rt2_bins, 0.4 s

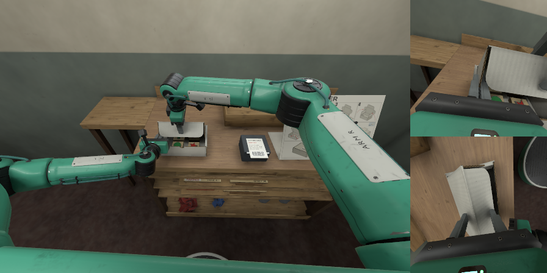R 641 134 159, 18 1 -98, -98 -1 -18, 52. L 640 238 100, 96 2 -26, 3 -100 1, 2. Base. Head 3 46. Camera 137 6 618, 69 3 -72, 5 -100 0

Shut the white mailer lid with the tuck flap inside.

0 128 128 127 128 129 128 146 128 128 128 128 128 128 254 128 128 128 128 128
